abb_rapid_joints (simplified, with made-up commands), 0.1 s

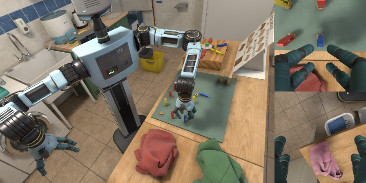R joints -51 85 69 114 -86 108 110, 361 -441 258, 0 0 -100, 0 100 0, 112, tips 19 -66 131, 19 66 131, -19 66 131, -19 -66 131. L joints 82 38 -94 97 -97 82 83, 479 133 95, 0 0 -100, 92 39 0, 21, tips 18 19 131, 19 -19 131, -19 -18 131, -19 18 131. Torso joints 724. Base. Camera 802 -257 776, -66 32 -68, 58 79 -19
T_ROB_R: MoveAbsJ [-50.7,84.5,68.7,113.9,-85.9,107.7,109.7], v10, fine, tool0;
T_ROB_R: g_MoveTo 111.7;
T_ROB_R: Set_thumb [18.6,-65.9,131.1];
T_ROB_R: Set_index [18.6,65.7,131.2];
T_ROB_R: Set_middle [-18.6,65.7,131.2];
T_ROB_R: Set_ring [-18.6,-65.7,131.2];
T_ROB_L: MoveAbsJ [82.4,37.6,-93.6,97.1,-97.2,82.5,83.3], v10, fine, tool0;
T_ROB_L: g_MoveTo 20.8;
T_ROB_L: Set_thumb [18.3,18.5,130.7];
T_ROB_L: Set_index [18.6,-18.5,130.7];
T_ROB_L: Set_middle [-18.6,-18.3,131.3];
T_ROB_L: Set_ring [-18.6,18.3,130.8];
Set_torso [724.2];
Set_base [0.0,0.0,0.0];

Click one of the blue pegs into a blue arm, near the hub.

T_ROB_L: MoveAbsJ [82.0,37.4,-93.8,96.9,-97.6,81.9,83.3], v20, fine, tool0;
T_ROB_L: g_MoveTo 21.3;
T_ROB_L: Set_thumb [18.3,19.2,130.7];
T_ROB_L: Set_index [18.6,-19.3,130.5];
T_ROB_L: Set_middle [-18.6,-18.3,130.9];
Set_base [0.0,0.1,0.0];
